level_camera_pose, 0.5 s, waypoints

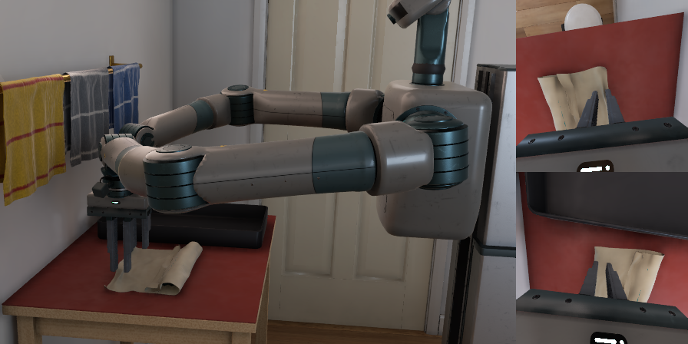R -275 505 1350, 1 100 0, 100 -1 -9, 19. L -287 505 1203, 0 100 0, -100 0 8, 19. Base. Camera 539, 1 23 97, 100 -3 0
R431626587501600500600499491019 L428626551500600500400500508019 B500500500

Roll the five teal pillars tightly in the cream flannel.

R429629588500600500600500492019 L426629551499600500400499507019
